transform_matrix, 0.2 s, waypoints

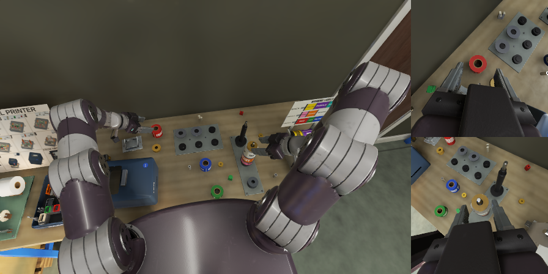R 372 -293 196, 50 47 -73, 69 -72 1, 54. L 614 181 119, 33 -58 -75, -87 -50 0, 71. Base. Camera 12 -11 902, 52 -9 -85, -16 -99 0
right matrix: 0.520 0.694 0.498 0.372 0.511 -0.720 0.469 -0.293 0.684 0.010 -0.729 0.196; gripper: 0.054
left matrix: 0.369 -0.869 0.330 0.614 -0.651 -0.495 -0.575 0.181 0.663 -0.002 -0.749 0.119; gripper: 0.071
base: 0.000 0.000 0.000

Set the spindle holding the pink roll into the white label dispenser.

right matrix: 0.500 0.651 0.571 0.351 0.442 -0.759 0.479 -0.304 0.745 0.013 -0.667 0.185; gripper: 0.069
left matrix: 0.370 -0.869 0.329 0.614 -0.651 -0.495 -0.575 0.181 0.663 -0.002 -0.749 0.119
